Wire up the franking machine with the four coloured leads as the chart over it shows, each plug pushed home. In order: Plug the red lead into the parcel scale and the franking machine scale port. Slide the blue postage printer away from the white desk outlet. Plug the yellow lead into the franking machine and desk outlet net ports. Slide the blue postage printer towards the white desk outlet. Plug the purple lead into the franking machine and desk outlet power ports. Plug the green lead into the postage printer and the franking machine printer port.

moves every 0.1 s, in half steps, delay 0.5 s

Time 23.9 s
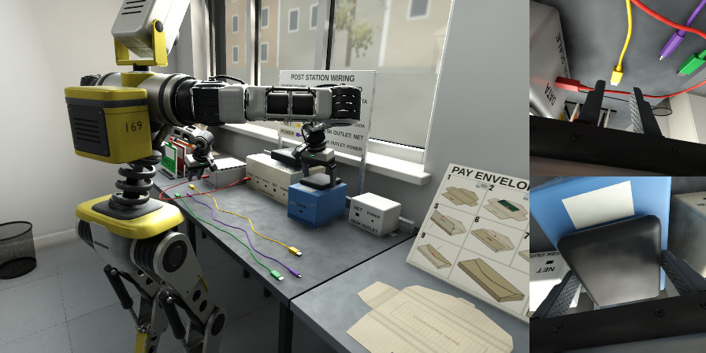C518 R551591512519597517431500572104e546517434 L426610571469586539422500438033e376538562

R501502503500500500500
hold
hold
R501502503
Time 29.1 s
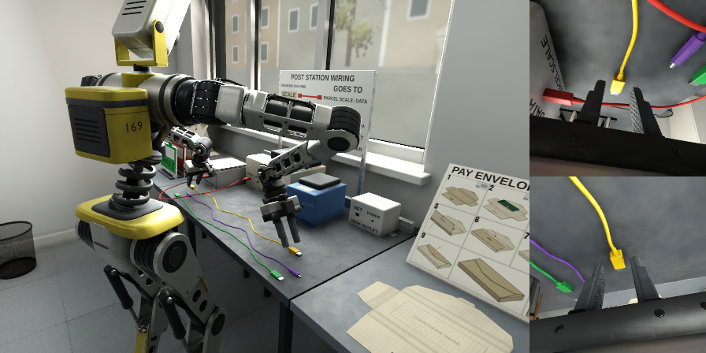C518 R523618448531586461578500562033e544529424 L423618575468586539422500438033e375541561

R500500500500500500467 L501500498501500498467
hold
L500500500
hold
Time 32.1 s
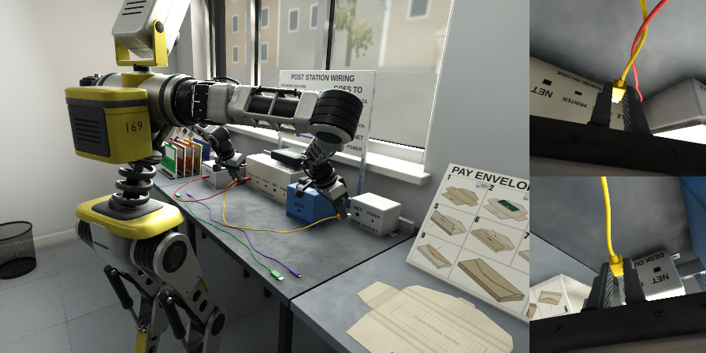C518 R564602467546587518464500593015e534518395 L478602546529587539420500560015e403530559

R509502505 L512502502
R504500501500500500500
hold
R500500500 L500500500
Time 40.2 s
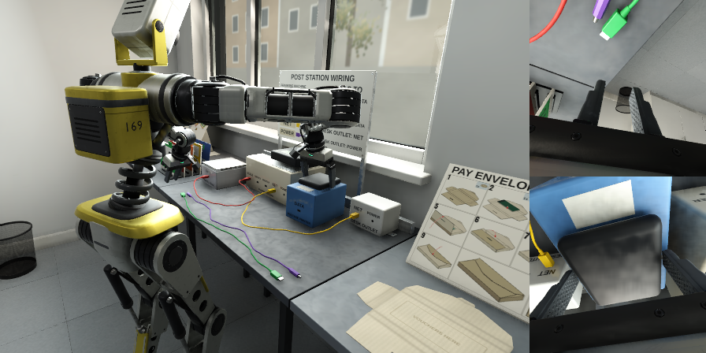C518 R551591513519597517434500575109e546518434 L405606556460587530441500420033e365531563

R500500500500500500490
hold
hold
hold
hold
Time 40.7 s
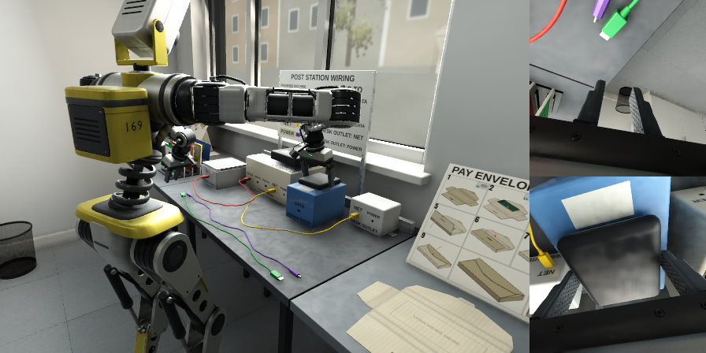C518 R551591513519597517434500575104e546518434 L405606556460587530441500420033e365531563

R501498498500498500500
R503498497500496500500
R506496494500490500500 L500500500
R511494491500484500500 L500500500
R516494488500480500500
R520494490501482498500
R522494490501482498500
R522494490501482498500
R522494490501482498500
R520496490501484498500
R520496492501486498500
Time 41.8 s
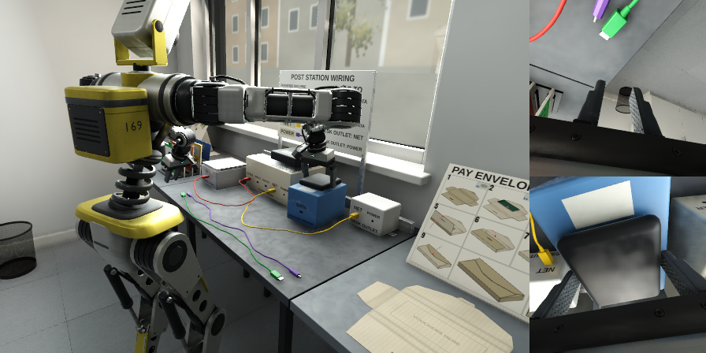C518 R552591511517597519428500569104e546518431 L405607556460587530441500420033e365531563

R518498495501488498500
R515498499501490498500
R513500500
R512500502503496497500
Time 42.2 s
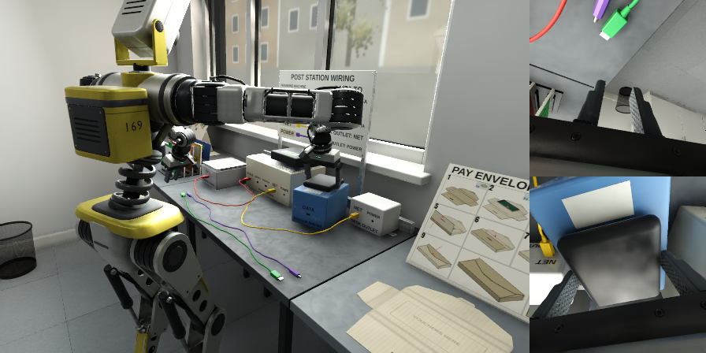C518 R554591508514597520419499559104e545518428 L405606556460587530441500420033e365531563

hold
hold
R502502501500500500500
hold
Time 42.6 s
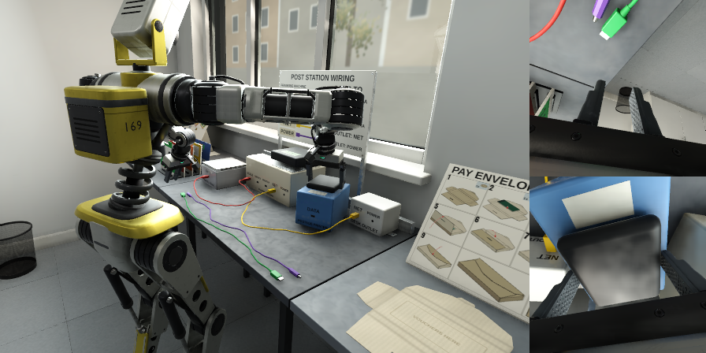C518 R556591507512597521415499552104e545518426 L405606556460587530441500420033e365531563

hold
hold
R500500500
hold
hold
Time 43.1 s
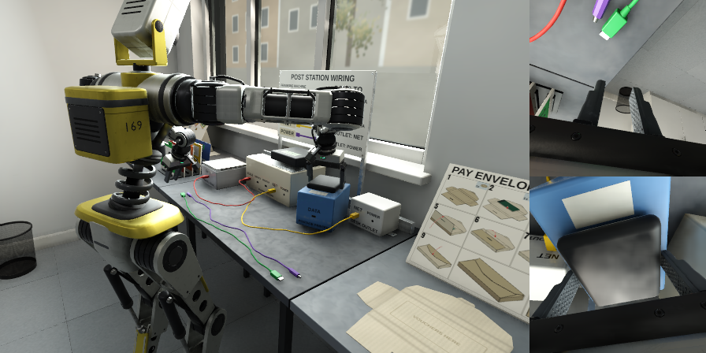C518 R556591507512597522414500551104e545518425 L405607556460587530441500420033e365531563

hold
R500500500500500500510
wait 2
R503494499
R505482497501498498500
R501460492
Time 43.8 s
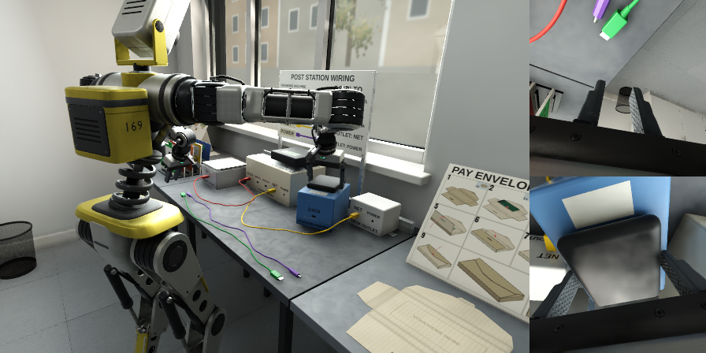C518 R556591507512597522414500551104e545518425 L405607556460587530441500420033e365531563

R491440482
R483432469501510498500
R477440461501524496500
R472458457502536494500
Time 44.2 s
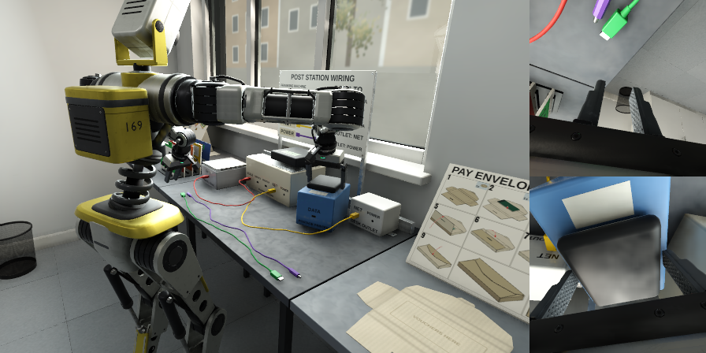C518 R556590507512597522414500551110e545518425 L405607556460587530441500420033e365531563

R468478456502544492485 L499500502
R466496455502548492500
R464512457501548492487
R462522461501548492500 L500500500
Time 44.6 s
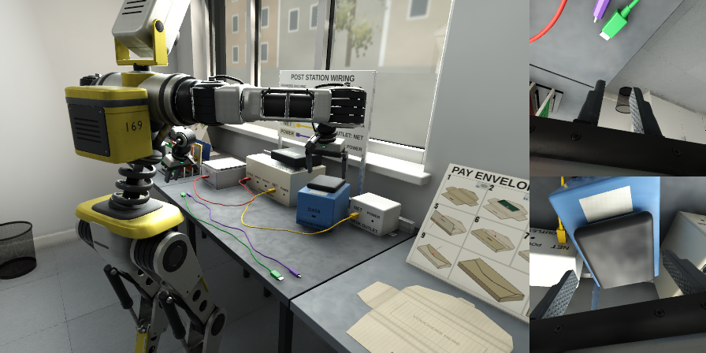C518 R555579503514597522415501553110e544516419 L405607556460587530441500420033e365531563

R461526464501550492486
R460530466502550492500 L498500499
R462532469502548492487
R461534471502548492500
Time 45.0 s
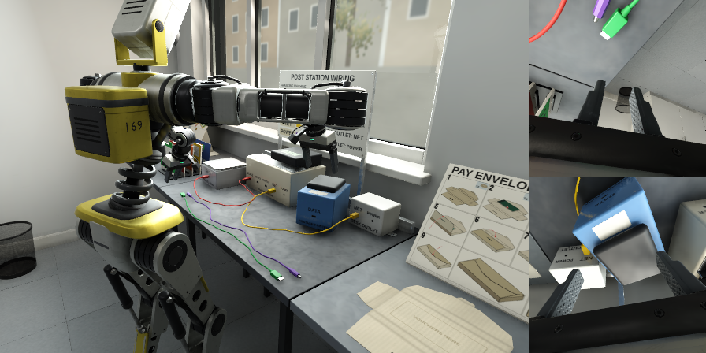C518 R548573493526595518435503576095e542516412 L405607557460587529441500420033e365530563

R461536473502550492487e511508544
R462540473501550492500e513506552
R464540474501550492490e511512552
R467542472502550492500
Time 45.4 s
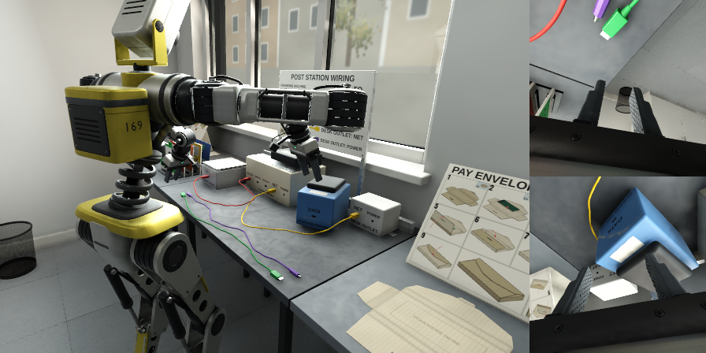C518 R540578485537593507467506594069e543517414 L405607557460587530441500420033e365530563

R469544471502550492500
R475546473502548492500 L499500502
R481548475502546494500
R488546479502538494500
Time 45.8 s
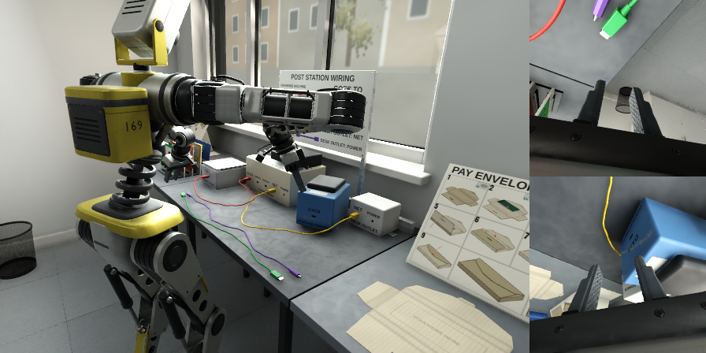C518 R531586479542590494503505600043e545519423 L405607557460587530441500420033e364531563

R495540482501528496500
R500532485501518498500
R505524491
R506516496
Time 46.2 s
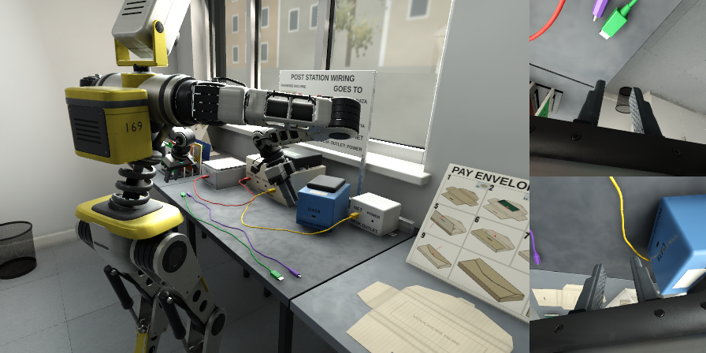C518 R525596473543588479539502592033e545525432 L405607557460587530441500420033e364531563

hold
hold
hold
B499500495
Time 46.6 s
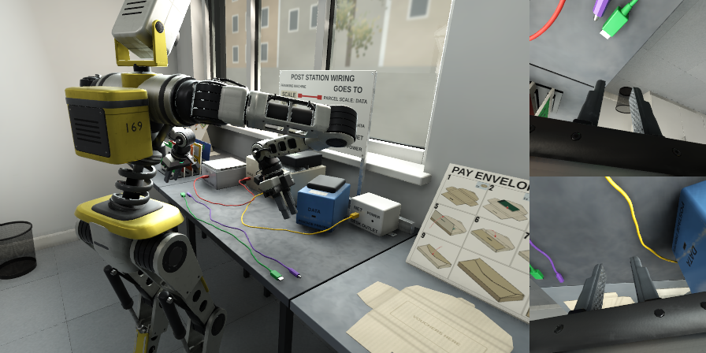C518 R523605469540587471559500581033e545529435 L405607557460587530441500420033e364531563

B496500481
R501500498 B491500463
B487500448
B485501440
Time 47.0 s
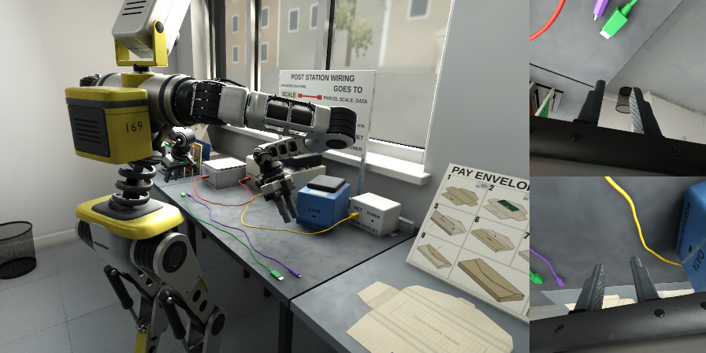C518 R524607468540587470559500581033e545530434 L405607557460587530441500420033e364531563

R499500497 L503500499 B485501437
B486501441
L500500500 B489501450
B492500465
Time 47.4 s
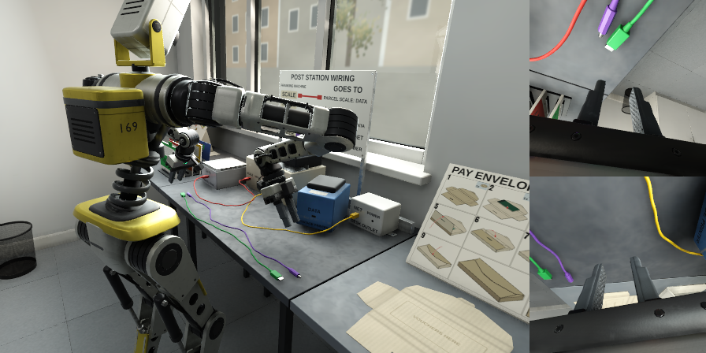C518 R524607458538587467565500576033e543530426 L411607555462587532435500424033e369531565

B496500484
R501500504 L497500501
hold
hold
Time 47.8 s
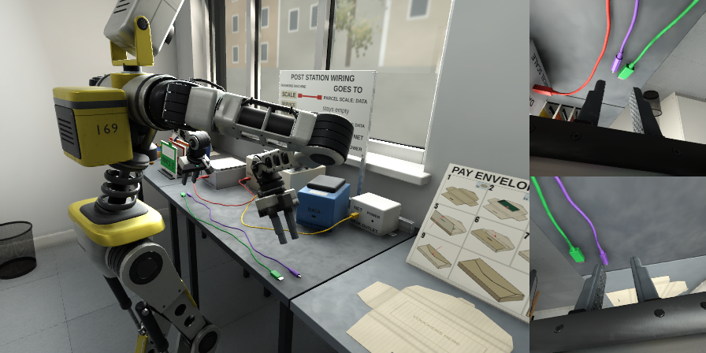C518 R519607433531587461578500563033e532530398 L427607549469587539422500437033e387531566

hold
hold
hold
R503506497 L497510501500500500493
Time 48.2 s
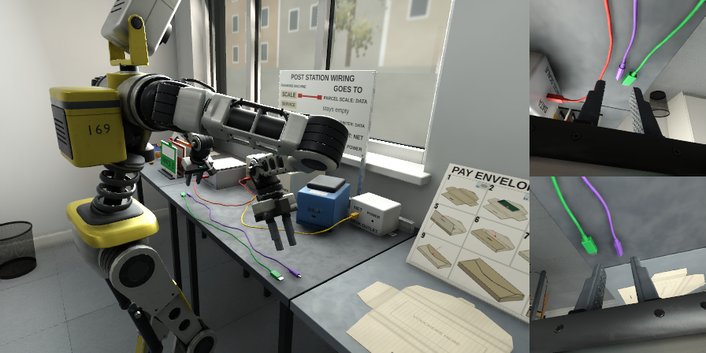C518 R517607428530587460580500559033e527530389 L430607548471587540419500441033e393531566

R504514493 L496520501500502500485
R506520489 L492528504
R508522488 L492534506500502500500
R508522488 L491536508500504500500
R508524488 L491536508
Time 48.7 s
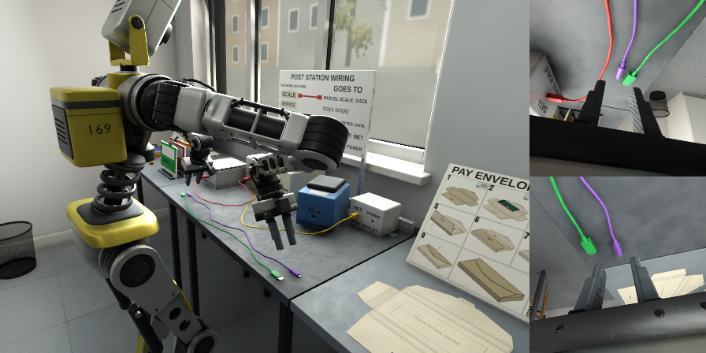C518 R518607428530587460580500559033e527530389 L430607548471587540419500441033e393531566

R511526487 L491532510
R509526486 L491528510
R508524488 L493520508
R507520490 L496512507
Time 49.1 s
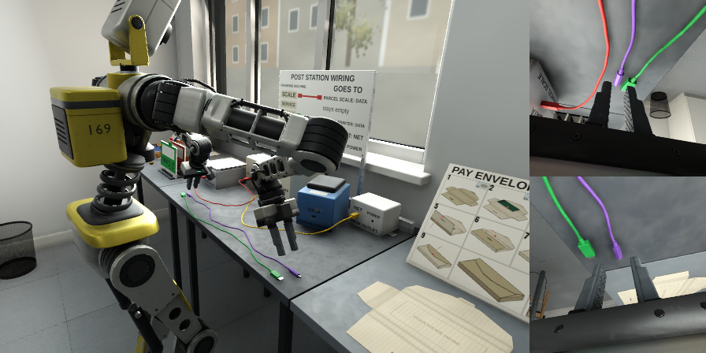C518 R519610426530587460580500559033e527531388 L428612549471587540419500442018e392533566

R507518492 L496504505
R504514493 L494500504
R504510495 L493500508
R503508497 L494500511
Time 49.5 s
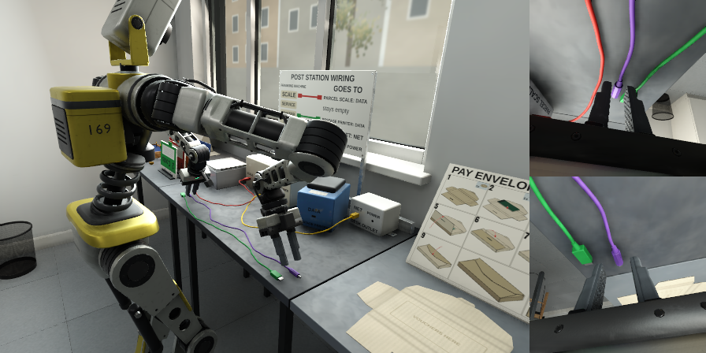C518 R521616423530587460580500559033e526532387 L426619550472587541418500443018e391536565

L496500507
hold
hold
R500500500500500500467 L500500500500500500482
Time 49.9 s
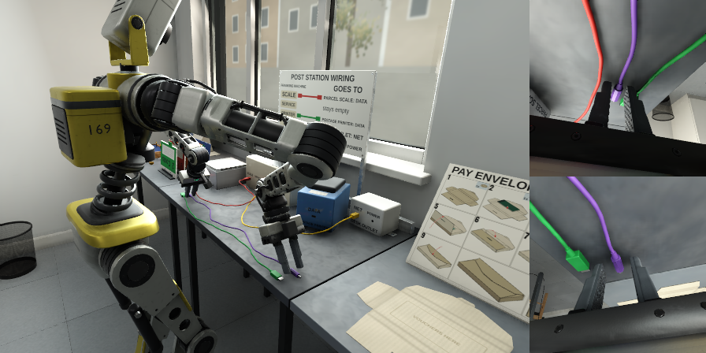C518 R522620421530587460580500559033e526533386 L425621552472587541418500443018e390536565

hold
hold
hold
hold
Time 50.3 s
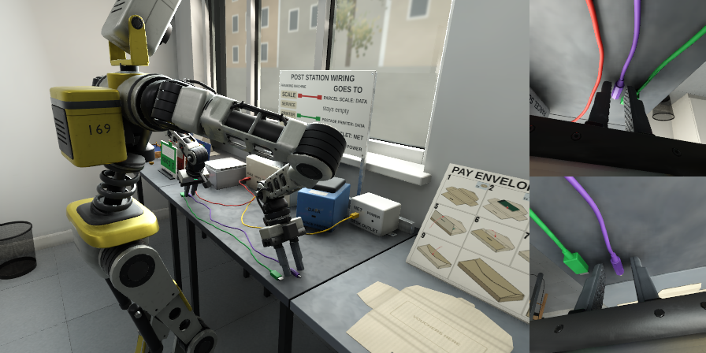C518 R523621420530587460580500559033e525533386 L424621553472587541418500443018e389536565

hold
R500488500 L502490501
R503474503500498500500 L507476498500502500500
R516462509500486500500 L518462495500512500500
R528456517500474500500 L532454491500526500500
R544454527500462500500 L553452486502538501500
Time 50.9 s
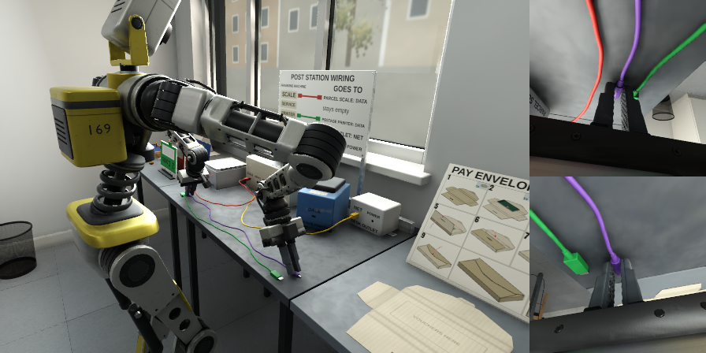C518 R523621420530587460580500559010e525533386 L424621553472587541418500443010e389536565

R558456535500452500500 L571458481502546501500
R566464542500448500500 L583466478500550500500
R569472546500448500500 L588472476500552500500
R571478546501448498500 L590478476500552500500
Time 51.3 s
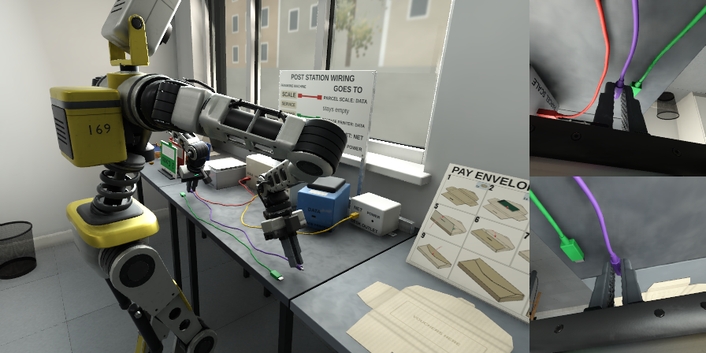C518 R525615422532587462576500565010e525531384 L427615552475587543414500448010e389534566

R571482548501446498500e499482496 L590482474500550500500
R573486549500446500500 L590486474501550498500
R571490548500448500500 L591490473501552498500
R571492548500448500500 L592494475500552500500
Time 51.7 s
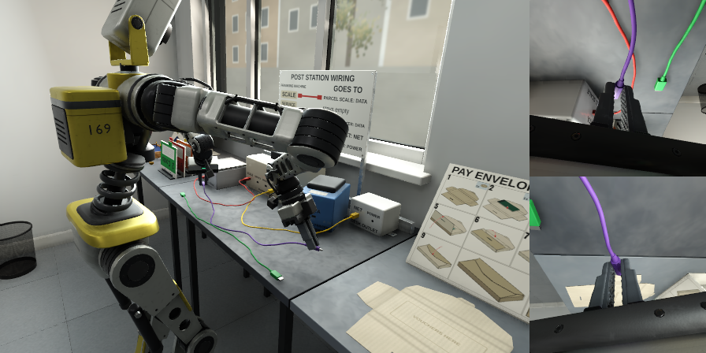C518 R537606430543587476549500587010e524526380 L443606548490586549402500481010e398529565

R570494550500446500500 L592496475500552500500
R568498549500446500500 L592498475501552498500
R566500549500448500500 L592498475501550498500
R565502546500450500500 L590500476500548500500
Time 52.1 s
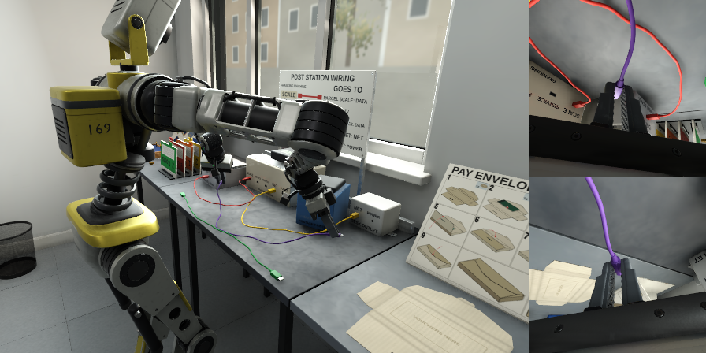C518 R553603440549587494511500599010e524522379 L462602543510586550402500519010e409526562

R559502544500452500500e513494532 L582504480500546500500e531490481
R551504537500462500500e512494533 L570506485501538498500
R543504529501472498500e511500531 L557506491499526497500
R531508521 L539506496498512499500
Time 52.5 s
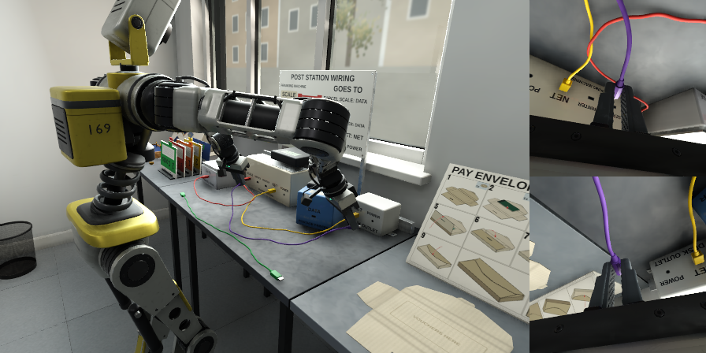C518 R568602451548587513472501596010e525521381 L482602537528586543416500555010e418524558

R522504516500496500500 L526506498
R510502507 L513502500
L504502499500500500500
L500500500
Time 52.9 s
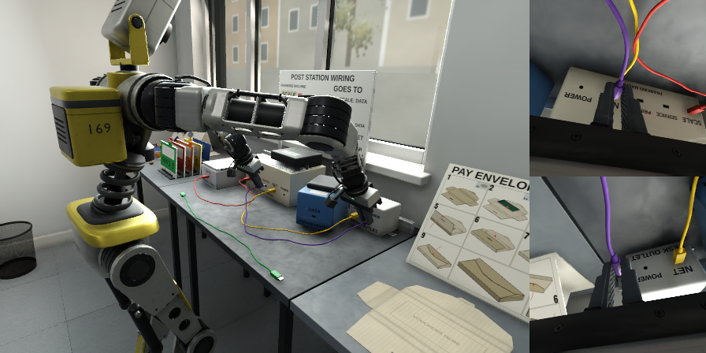C518 R580603460541587527444500583010e528521388 L499602533540586533437500578010e426522554

hold
R500500500
hold
R499502504 L503504497
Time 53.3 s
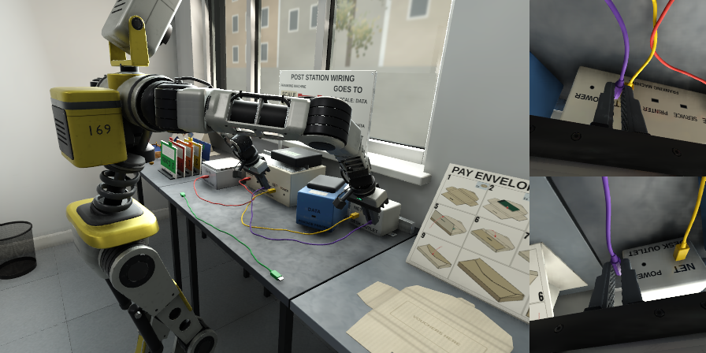C518 R584604462540587529441500581010e529521392 L504603533541586531439500580010e428523552

R496508511 L509508492
R493518523500498500500 L516516488
R490524532 L526524483500502500500
R492526537 L533526483
R498524539 L535524488
R504520533 L533518494
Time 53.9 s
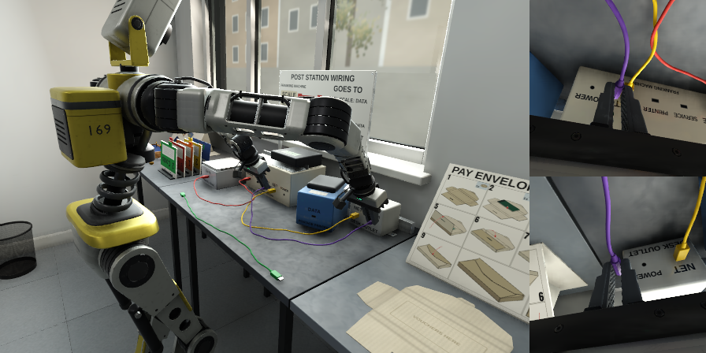C518 R584604462540587529441500581010e529522392 L504604533541586531439500580010e429524551

R509510524 L525510500
R510504514 L517504506
R511500512 L514500509
R513500511 L511500510
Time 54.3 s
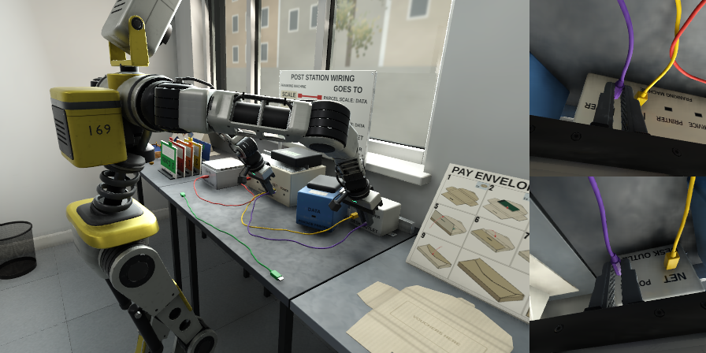C518 R583608469540587529440500580010e530524398 L510608530541586531440500580010e433527547

R513500511 L513500511
R514500509 L513500511
R515500511 L517500514
R517500512 L518502514
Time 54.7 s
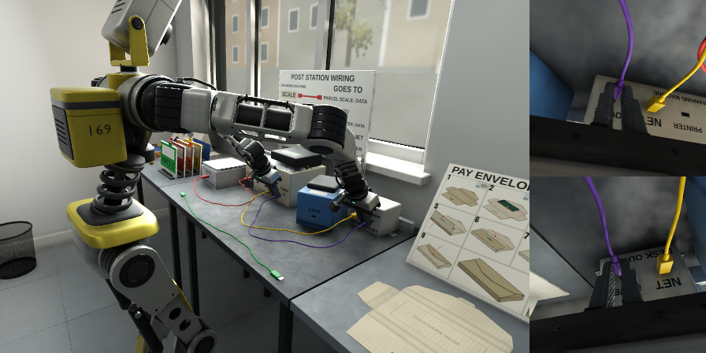C518 R584611474540587529440500580010e531526405 L515611529541586531440500580010e437530543

R518500514 L520502517
L518502516
R513500511
L515500513
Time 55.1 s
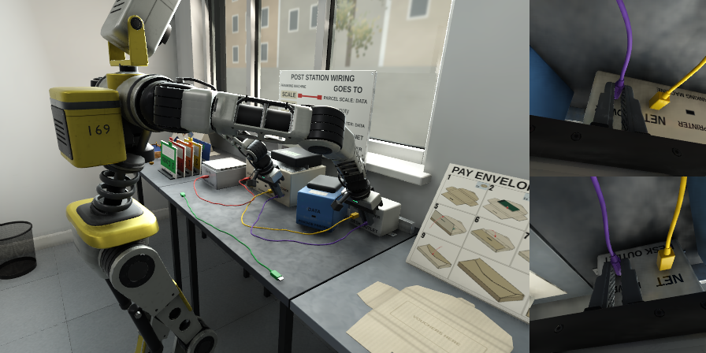C518 R586611476539587529440500580010e531527408 L517611531541586531440500580010e437531542

hold
hold
R505500504 L506500506
R500500500 L499500502
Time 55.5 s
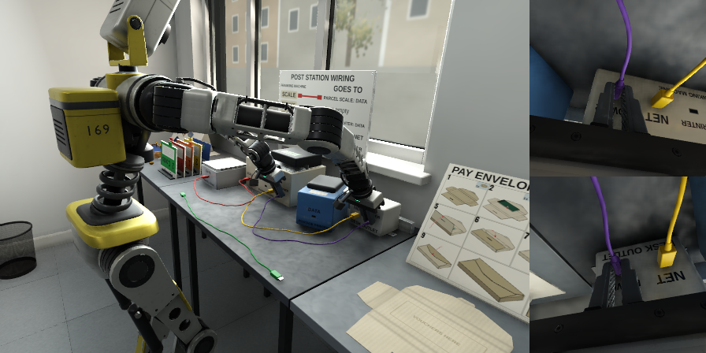C518 R588611477539588528440500580010e531528410 L519611532540587530440500580010e438531541

R496500499 L496500499
R497500497 L496500499
L496500499
hold
hold
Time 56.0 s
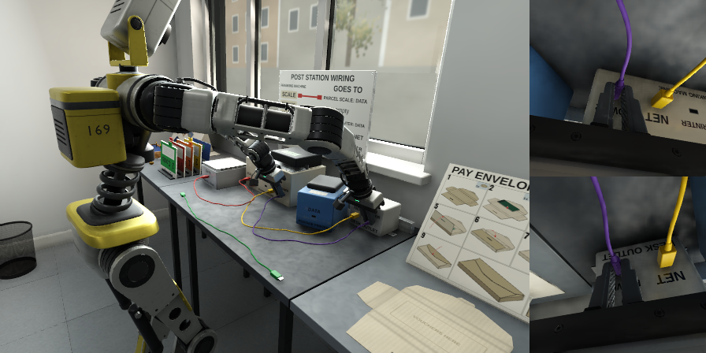C518 R588611477539587529440500580010e531528410 L519611532540586530440500580010e438531541

R497498497500500500523 L496500499500500500522
hold
hold
hold
R496498499 L496496499
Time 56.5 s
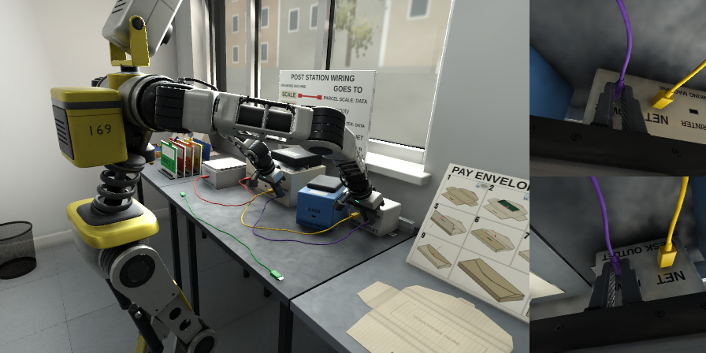C518 R588611477540587530440500580010e531527408 L519611532541586531440500580010e437531542

R491488495 L491488495
R478476484500502500500 L479478493500498500500
R464466476500508500500 L460468493500494500500
R446466466499520502500 L437464499500484500500
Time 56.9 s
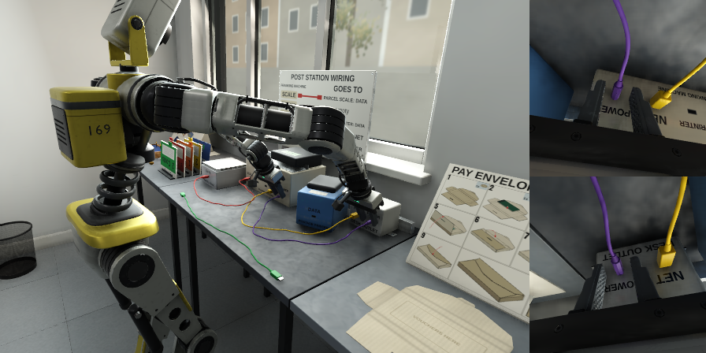C518 R587611477540587530440500580033e531527408 L518611531541586531440500580032e437531542

R434470458499536502500e494474454 L418468505500470500500
R427476453500546500500 L407476508500460500500
R423482452500550500500 L401482512499458502500
R421488451500550500500 L398488516499456502500
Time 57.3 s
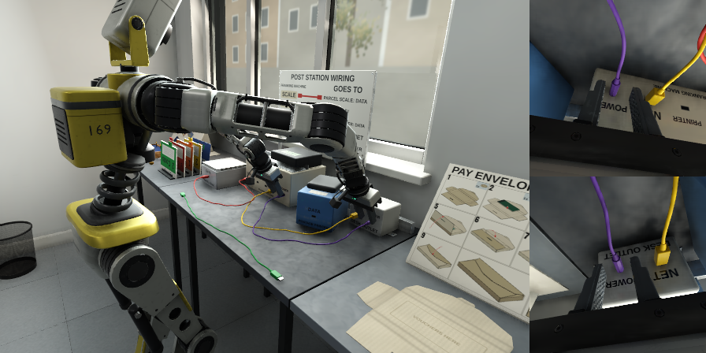C518 R584608474540587529441500581033e531525405 L515608530541586531439500580032e436529544

R419492451500550500500 L398492517499454502500
R418496448498550499500 L398496517499456502500
R418500448497550501500 L398500517499456502500
R418502448499550502500 L397502519499456502500
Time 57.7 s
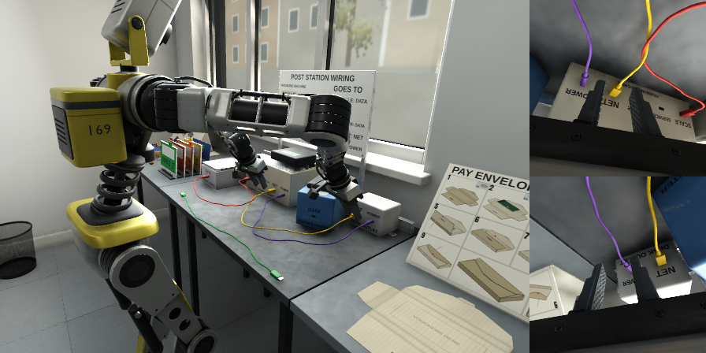C518 R569601465546587517465500594033e530520394 L497601531534586539423501564032e429523551

R416506448499550502500 L396506521499454502500
R416508448498550499500e503510516 L396508521499454502500
R415510450498550499500 L398510522499456502500
R415512450499550502500 L400512522499458502500
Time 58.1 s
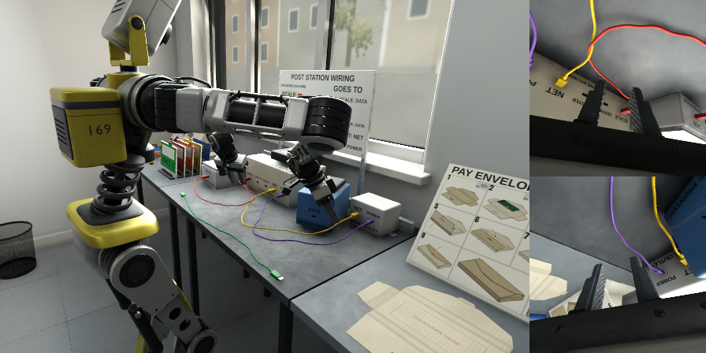C518 R552599454550587499501500600033e529521390 L475599535519586547407501537032e421523557

R416514448499550502500 L401516521499456502500
R420516447500548500500 L405518522500458500500
R426520449500546500500 L410522524500460500500
R435524454499540502500 L423522524499466502500
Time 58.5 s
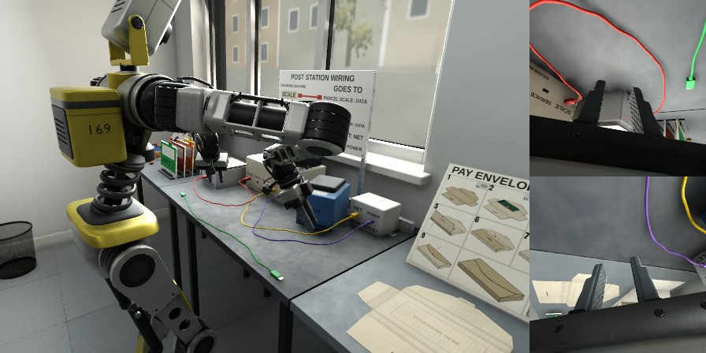C518 R534600443547586481538500593033e529523390 L453600539502586550400501504032e410525562

R450526461499528502500 L441524521499478502500
R467526471498516499500 L459524516502488501500
R485522481 L477520512
R497516489500502500500 L491512508
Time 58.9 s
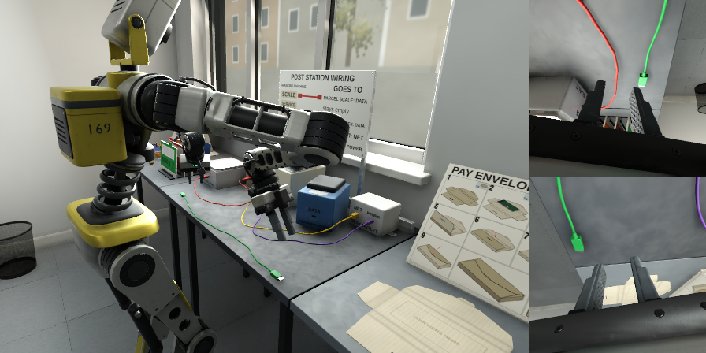C518 R516603432537587467568499573033e528528392 L432604544487587548404500473032e396527566

hold
hold
hold
hold
